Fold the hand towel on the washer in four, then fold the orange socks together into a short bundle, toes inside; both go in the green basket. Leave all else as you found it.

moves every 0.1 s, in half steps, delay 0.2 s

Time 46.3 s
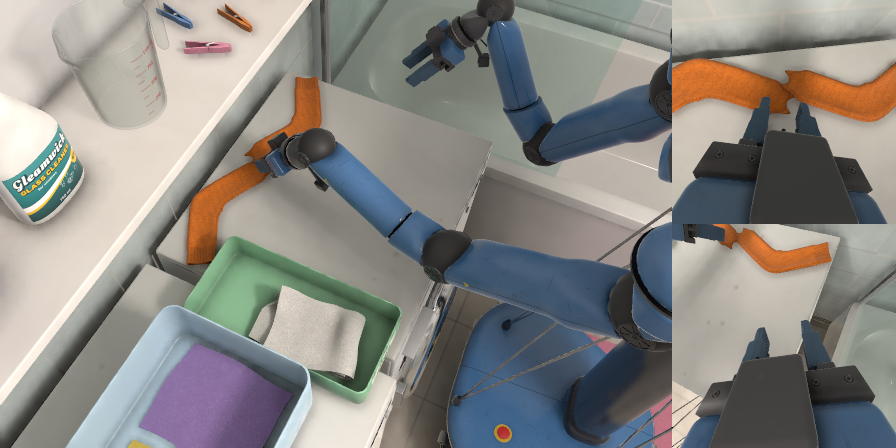C558 R538752505431572495493500600046e614770469 L459774462450574545570503572038e548744384

L489514506
L481520509
L476526512
L479530509
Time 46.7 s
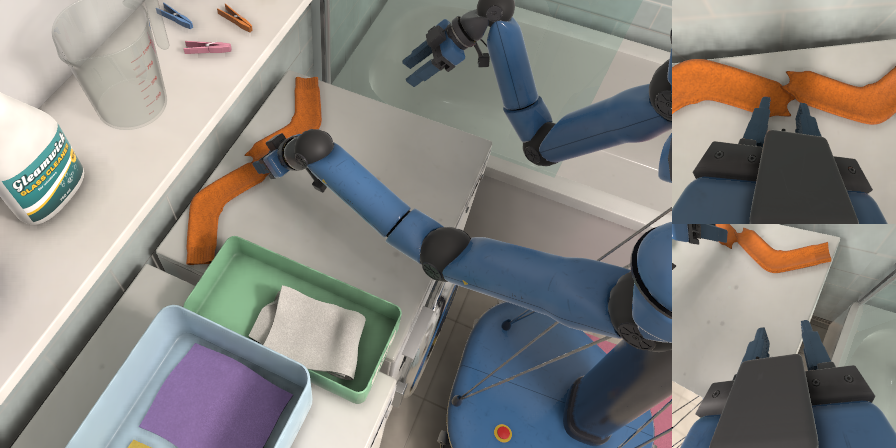C558 R538752505431572495493500600046e614770469 L458777463450574545570503572038e547742384

L488530504
L496522501
L500514500
L500506500
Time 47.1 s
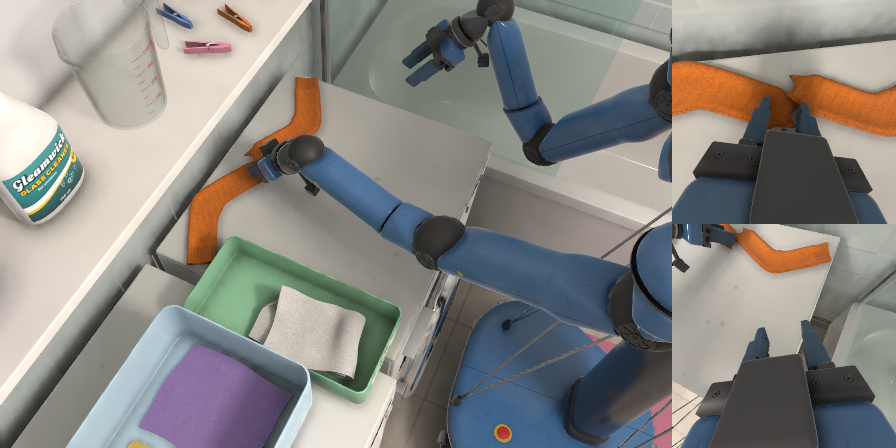C558 R538752506431572495493500600046e614770469 L454783465450574545570503572038e544736386

hold
hold
hold
L500504498500498500490
L495504495
